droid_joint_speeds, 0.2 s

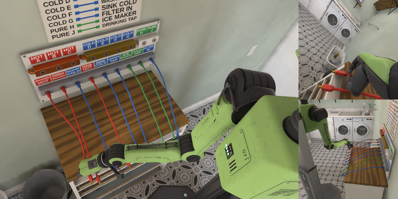R joints 6 -4 75 -37 -24, 539 -122 876, 16 -17 -97, 94 33 10, 0, tips 18 37 106, 19 53 108, 6 44 63, -10 42 57. Torso joints 920. Base. Camera 407 214 1904, -12 -59 -80, -99 2 13

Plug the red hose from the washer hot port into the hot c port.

[0.00, 0.00, 0.00, 0.00, 0.00, 0.99, 0.000, 0.000, 0.000, 0.000, 0.000, 0.000, 0.000, 0.005, -0.002, 0.000, 0.005, -0.004, 0.000, 0.000, 0.000, 0.00]
